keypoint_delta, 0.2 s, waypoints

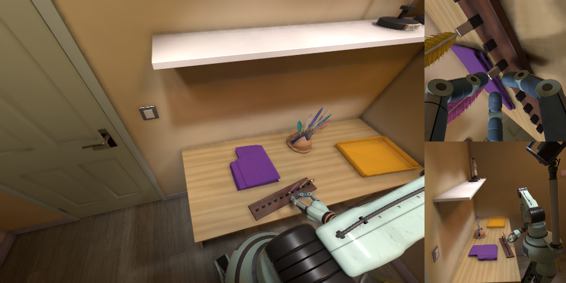R 416 768 294, -32 57 75, -68 41 -61, 21, tips 0 -18 147, 16 9 146, -16 9 146. Base. Camera 834, 0 76 65, 100 0 0

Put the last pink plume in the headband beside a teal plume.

R497506506497502497503498503t500501500i499500501m501500501 B500500500
